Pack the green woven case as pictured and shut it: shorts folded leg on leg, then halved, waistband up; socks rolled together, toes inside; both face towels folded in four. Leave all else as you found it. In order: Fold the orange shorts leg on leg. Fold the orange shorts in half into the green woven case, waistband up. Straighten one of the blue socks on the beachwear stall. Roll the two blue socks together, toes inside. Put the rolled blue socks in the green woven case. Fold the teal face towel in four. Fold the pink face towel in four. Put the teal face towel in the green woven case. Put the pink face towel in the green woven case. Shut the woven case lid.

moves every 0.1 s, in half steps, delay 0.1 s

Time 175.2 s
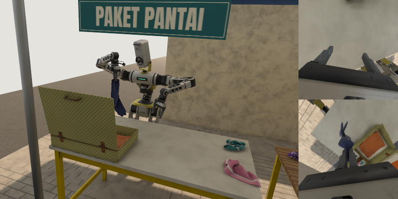C516 R430594707506599491562489422008e386566765 L524660679475597496437486576090e599589715

R497476488492526494500
R497478488492526494500e502486510
R495480488492526494500
R495480488492526492500
R497482486492526492500
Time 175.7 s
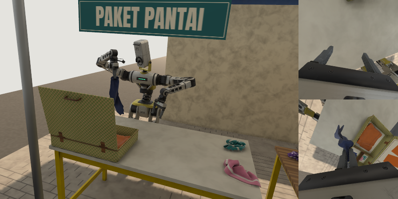C516 R429588704509598482541480411008e386563768 L524660679475597496437486576090e599589715

R497484486492526494500
R497486486492526494500
R495488486492526494500
R495490486492524494500
R497492486492524494500
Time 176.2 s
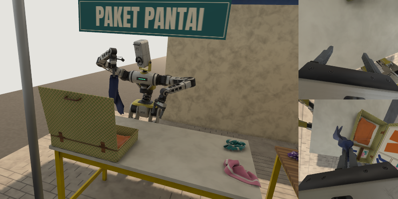C516 R428584700510596473517472406008e386562769 L524660679475597496437486576090e599589715

R497494488494522494500
R496496490494520496500e502492508
R496498492496514496500
R498498494498510498500
R498500496498506498500
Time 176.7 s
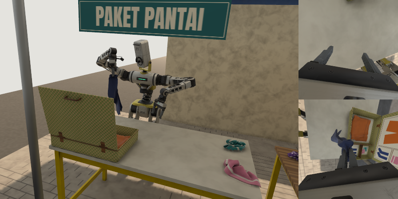C516 R427583697509594467500467406008e386561771 L524660679475597496437486576090e599589715

hold
hold
hold
hold
hold
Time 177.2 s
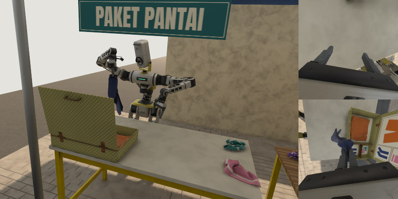C516 R427583697509594466498466406008e386561771 L524660679475597496437486576090e599589715

hold
hold
hold
hold
L498502500500498500500
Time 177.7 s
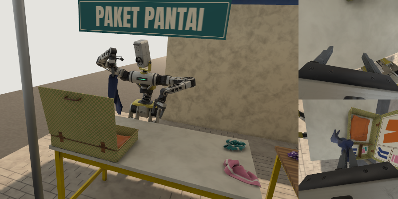C516 R427583697509594466498466406008e386561771 L524660679475597496437486576090e599589715

L494504498500494502500
L490506498502488504500
L486508497504482506500
L480510499504476508500
L474512499506470510500
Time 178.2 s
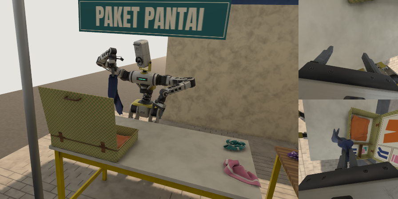C516 R427583697509594466498466406008e386561771 L522662678472596495429483569090e599590714

L470512499509466512500
L466514498511462515500
L464516500513458519500
L460518502515454521500
L456518504519450521500
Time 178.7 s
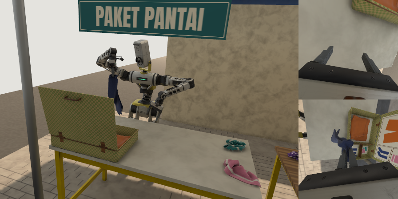C516 R427583697509594466498466406008e386561771 L513666678461592493414467538090e596592712

L452518508523450523500
L452516510527448525500
L451516512531446527500
L449514514533448528500
L447512518537448528500
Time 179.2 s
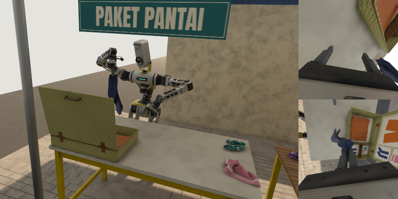C516 R427583697509594466498466406008e386561771 L500671681445583492418445484090e592596708

L449510520541450528500
L451508524543452528500
L453506524545454528500
L455504526547458528500
L459502526547462526500e488522493
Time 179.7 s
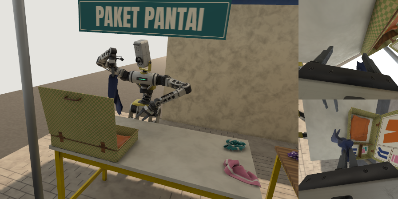C516 R427583697509594466498466406008e386561771 L486673687429570494452445432090e589602705

L463500526547466524500e488518493
L465498526545468524500e486518493
L469498525543472522500
L473496523541476518500
L477496519535480516500e492518496
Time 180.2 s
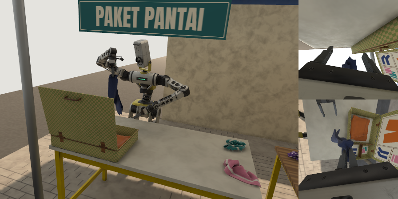C516 R427583697509594466498466406008e386561771 L477673693417555497486474404090e586607703

L481496517531484513500e490510496
L483496515526488511500e492508496
L487498513520490509500
L492498510514494507500
hold
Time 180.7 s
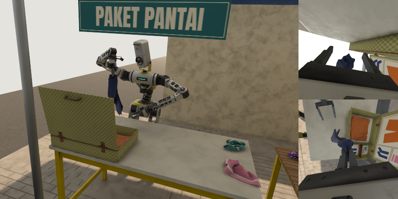C516 R427583697509594466498466406008e386561771 L472672697411546499500498400090e584611703

L498498502502500502500
hold
L500500500500500500500
hold
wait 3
R502500500502498500500
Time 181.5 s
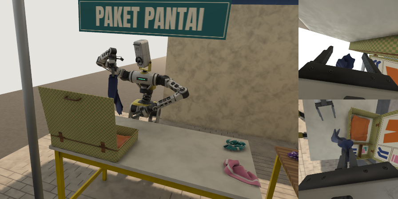C516 R427583697509594466498466406008e386561771 L472672698411545499501500400090e584612703

R504502500502494500500
R508502500504488502500
R510504500504484502500
R510504500504484502500
R510504500504484500500
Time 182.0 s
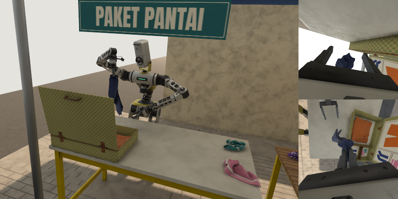C516 R428584697511595469507469405008e387561769 L472672698411545499501500400090e584612703

R510504500504484500500
R510504500506484502500
R510504500506484502500
R510504500504484502500
R508504500504484502500
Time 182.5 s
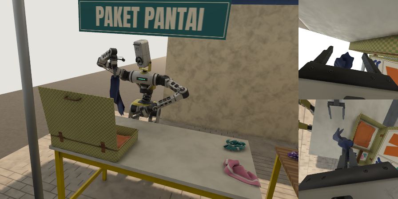C516 R431585697513596476522473406008e388562766 L472672698411545499501500400090e584612703

R508504500504484502500
R510504498506484500500
R510504500506482500500
R508504500504482502500
R508504500504484502500e510496492
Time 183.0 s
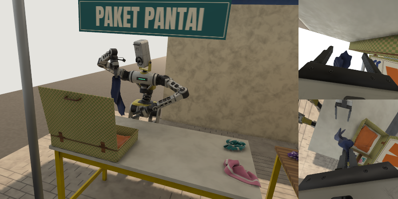C516 R433586697516597482537478410008e390563763 L472672698411545499501500400090e584612703

R510504500504484502500
R510502500504484502500
R508504500506484502500
R508504500506484502500
R508504500504482502500
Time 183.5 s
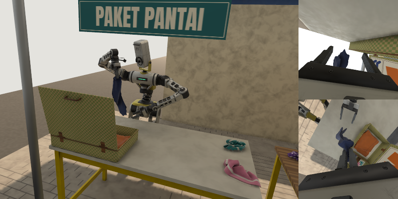C516 R436587697516598489550482415008e393563760 L472672698411545499501500400090e584612703

R510504500504482500500
R508504500504486500500
R506502500504488502500
R504502500502490502500
R504502500502494500500
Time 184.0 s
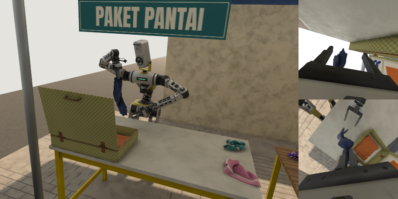C516 R438588697516599494562486423007e395563757 L472672698411545499501500400090e584612703

hold
R500500500500498500500
hold
hold
hold
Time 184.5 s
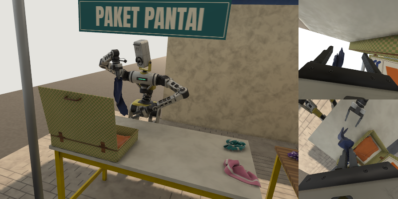C516 R438588697516599495564486424007e396564756 L472672698411545499501500400090e584612703

hold
hold
hold
hold
hold
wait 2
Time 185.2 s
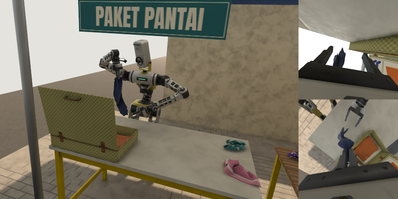C516 R438588697516599495563486424007e396564756 L472672698411545499501500400090e584612703

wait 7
R504500500
R510500500
R516500501
R518502501
R520502501
R522504501
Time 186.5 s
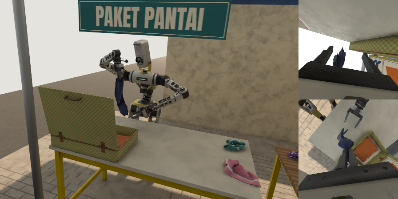C516 R441588697516599495563486424007e397563755 L472672698411545499501500400090e584612703

R522502501e510492496
R520502501e510490496
R516502501
R514502501500500500500
R512502499
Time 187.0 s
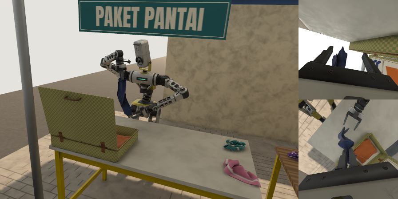C516 R447589698516599495563486424007e399562754 L472672698411545499501500400090e584612703

R510500500
R504500500
hold
hold
hold
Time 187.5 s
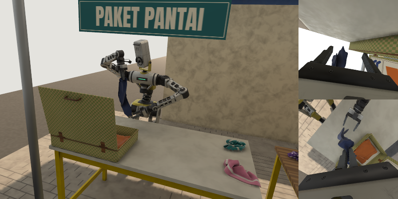C516 R448589698516599495563486424007e400562754 L472672698411545499501500400090e584612703

hold
hold
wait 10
R504504498
R510508496
R514512495
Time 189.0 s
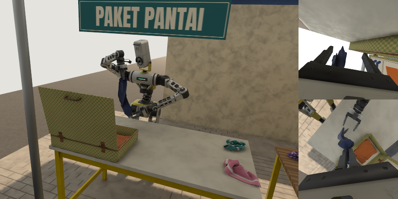C516 R448589697516599495563486424007e400562754 L472672698411545499501500400090e584612703

R518516493
R520516493
R520516491
R520516491
R520518491
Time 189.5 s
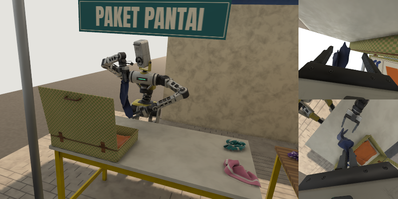C516 R453593695516599495563486424007e402563751 L472672698411545499501500400090e584612703

R520518493
R518516493
R516514493
R514512495
R510510496
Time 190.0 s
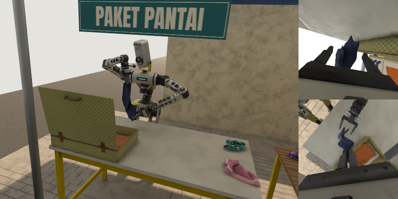C516 R458598693516599495563486424007e405565748 L472672698411545499501500400090e584612703

R508508496
hold
hold
hold
hold
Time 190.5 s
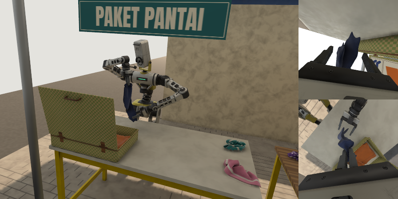C516 R460599693516599495563486424007e406566747 L472672698411545499501500400090e584612703

hold
hold
hold
hold
hold
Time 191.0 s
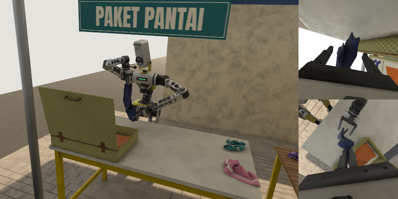C516 R460599693516599495563486424007e406566747 L472672698411545499501500400090e584612703

L500500500500500500470
hold
hold
hold
hold
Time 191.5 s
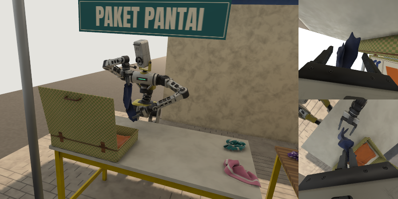C516 R460599693516599495563486424007e406566747 L472672698411545499501500400090e584612703

hold
L500500500500500500467
hold
L500500500500500500469
hold
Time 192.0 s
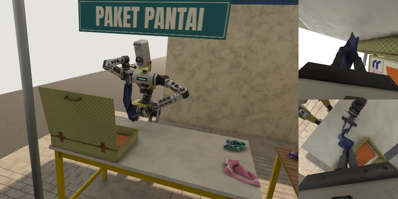C516 R460599693516599495563486424007e406566747 L472672698411545499501500400015e584612703

hold
hold
hold
hold
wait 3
R492502502502504500500e496496506 L500500500478512499500
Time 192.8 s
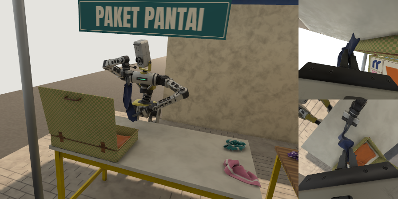C516 R460599693516599495563486424007e406566747 L472672698411545499501500400004e584612703

R486506505504506498500e490498508 L500500500456522500500
R482506507506506496500 L500500500448528500500
R482508505506508496500 L500500500446528500500
R484508505506508496500 L498498500446528500500
R486508505506506496500 L502500500448526500500
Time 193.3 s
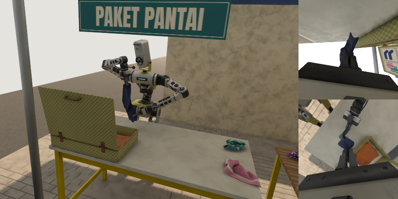C516 R457601694517598498559488420007e403566748 L472671698411545499483465408004e583611703

R486506505506506496500 L500500500446526500500
R486508505506508496500 L500502500446528500500
R488510505506508496500 L500500500446528500500
R490510506506508496500 L500500500448526500500
R492508504506508498500 L500500502448526500500
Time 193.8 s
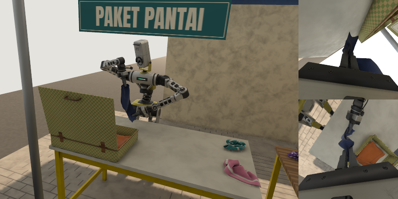C516 R453603695521598502553490416007e400569750 L472671698411545499463426443004e584612703

R492508504504506498500 L500498500446528500500
R494510504504506496500 L500500500446528498500
R496510504506508496500 L500502500448526498500
R498510502506508496500 L500500500448526500500
R498510502506508496500 L500500500448528500500
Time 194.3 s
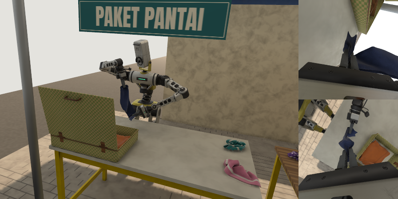C516 R451605696524597505547493412007e397571750 L472672698411546499454411495004e584612703

R498510504504508496500 L500500500446528500500
R498512504504508496500 L500500500446528500500
R500512504504508496500 L500500500448526500500
R502512504504508496500 L500500500448526500500
R502512504504508496500 L500500500446528500500
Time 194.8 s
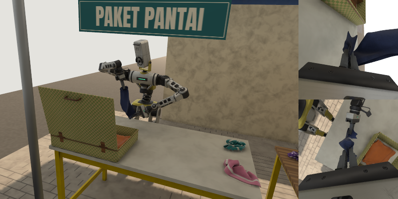C516 R451608697528596507540495408007e395573751 L472672698411545499460423549004e584612703

R502512506504508496500e494502504 L500500500446528500500
R502512506504508496500e492502506 L500500500448526500500
R502512506504508496500e492506506 L500500500448526500500
R500514506506508496500e492508504 L500500500446526500500
R502516506506508496500 L500500500446528500500
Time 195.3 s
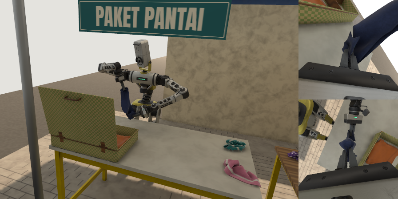C516 R451612699532594509533498406007e393575752 L472672698411545499478458588004e584612703

R504516506504508496500 L500500500448528498500
R504514506504508496500 L500500500450526498500
R500508504 L500500500468516501500
R500502502
hold
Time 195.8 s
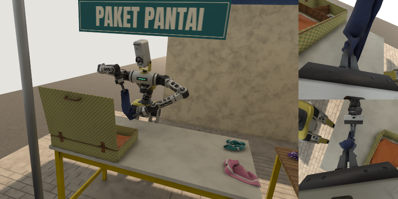C516 R452616700536593510526500404007e391577753 L472672698411545499499500600004e584612703

hold
hold
hold
hold
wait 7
R500502500500502498500 L500500500478512499500
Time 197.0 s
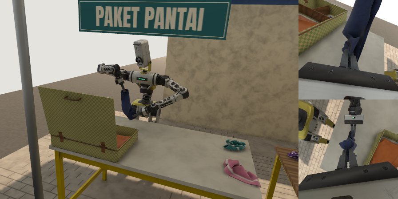C516 R452616700535593510527500404007e391577753 L472672698411545499499500600004e584612703

R502506500500504498500 L500500500456522498500
R502508500500506498500 L500500500446526500500
R502508500500506498500 L500500500446528500500
R502508500500506496500 L500500500446528500500
R502508502500506496500 L498500500446528500500
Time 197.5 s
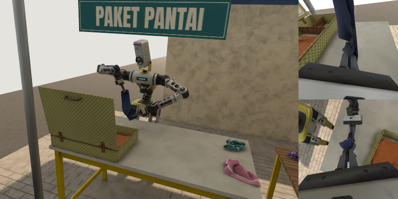C516 R452617700538592509523500403007e390578753 L472672698411546499520539590004e584612703

R502506502500506498500 L500500500446526500500
R502506500500506498500 L500500500446526500500
R502508500502506498500 L500500502448528500500
R502508500502506498500 L500500500448528500500
R502508500500504498500 L500500500446526500500
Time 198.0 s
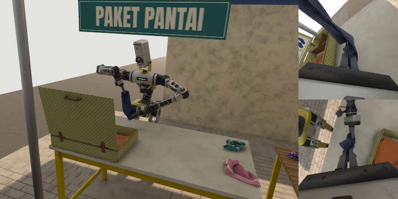C516 R453619700540591507518500402007e389579754 L472672698411545500538576552004e584612703

R502508502500504498500 L500500500446526500500
R502510502500506498500 L500500500448528500500
R502510500500506498500 L500500500448528500500
R504508500500506498500 L502500500446526500500
R504508502500504498500 L500500500446526500500
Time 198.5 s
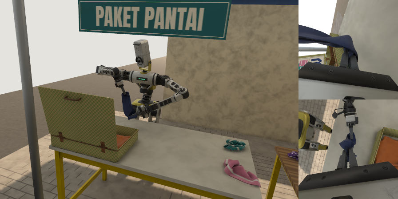C516 R453622700542591505513500401007e387581755 L472672698411545500545589499004e584613704

R504510502500504498500 L500500500446528500500
R504510500500506498500 L500500500448528500500
R504510500500506498500 L500500500448526500500
R502510500500504498500 L500500500446526500500
R502510500500504498500e498498504 L500500500446528500500
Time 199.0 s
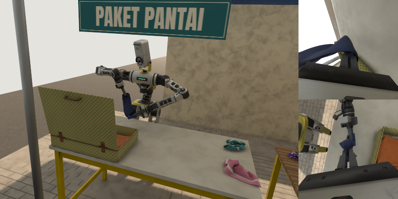C516 R455625701544590503509499400007e386582755 L472672698411545499538575446004e584613704

R504510500500506500500 L500500500448528500500
R504510500500506500500 L500500500448526500500
R504512502500504498500 L500500500446526500500
R504512502500504498500 L500500500446526500500
R504512500500506498500 L500500500446528500500e504506504
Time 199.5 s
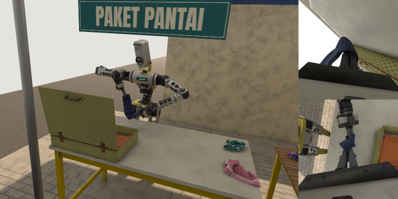C516 R456628701545589502505499400007e386583756 L472672698411545499520537409004e585613704

R504512500 L500500500448528500500e506516508
R504512500502504498500 L500500500452524498500e510518510
L500500500468516499500
R502502500500502500500
hold
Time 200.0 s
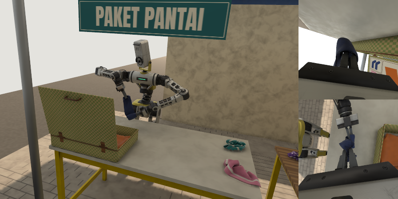C516 R457630701546589501501500400007e385584756 L472672698411546499501500400004e586616705

hold
hold
hold
R500500500 L500500500480510501500
L500500500460520500500e500504502
R502502502 L500500502454524500500
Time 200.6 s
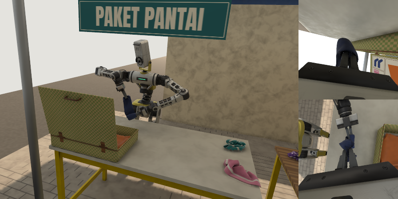C516 R457630701546589500501500400007e385584756 L472672698411545499496490401004e586615705

R502504502 L500502500454524500500e494488494
L500500500452524500500e481462479
R500502500 L500500498452524498500
R500502502 L500500500452526498500
R502502502 L502502502452524500500
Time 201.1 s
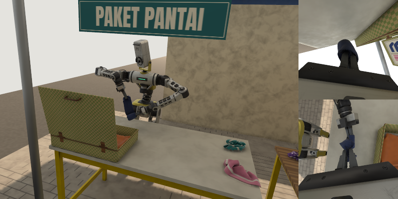C516 R457631701546589500501500400007e385584756 L472671698411546499475450417004e583611703

R502502500 L502500500454524500500
R502502500 L500500500454524500500e502506506
R500502500 L498500500452524500500
R500502502 L500502500452524500500
R502502502 L502502500454524498500
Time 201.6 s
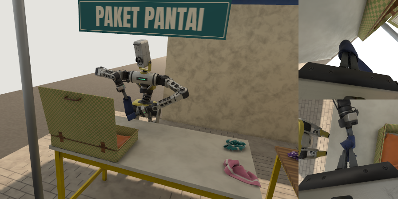C516 R457632702546589500501500400007e385585756 L472671698411545499461421454004e584612703

R502502502 L500500500454524498500
R500502500 L500500500454524500500
R500502500 L500502500456522500500
L500502500472514499500
hold
